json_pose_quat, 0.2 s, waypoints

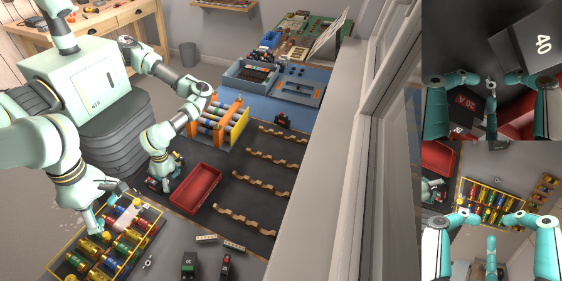R 451 -336 1011, 0 0 -100, -16 -99 0, 42, tips 0 -29 133, 25 14 132, -25 14 133. L 392 -71 757, -1 0 -100, 34 94 -1, 45, tips 0 31 132, 27 -15 132, -26 -15 132. Base. Camera 814 -429 1492, -36 61 -70, 88 48 -4
{"right": {"position": [0.451, -0.336, 1.011], "rotation": [0.001, 0.997, -0.081, -0.002], "gripper": 0.042, "thumb": [0.000, -0.029, 0.133], "index": [0.025, 0.014, 0.132], "middle": [-0.025, 0.014, 0.133]}, "left": {"position": [0.392, -0.071, 0.757], "rotation": [0.003, -0.172, -0.985, 0.002], "gripper": 0.045, "thumb": [0.000, 0.031, 0.132], "index": [0.027, -0.015, 0.132], "middle": [-0.026, -0.015, 0.132]}, "base": [0.000, 0.000, 0.000]}

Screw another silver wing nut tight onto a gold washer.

{"right": {"rotation": [0.001, 0.997, -0.078, -0.001], "gripper": 0.041, "thumb": [0.000, -0.029, 0.132]}, "left": {"position": [0.391, -0.071, 0.752], "rotation": [0.002, -0.172, -0.985, 0.003], "middle": [-0.027, -0.015, 0.132]}}
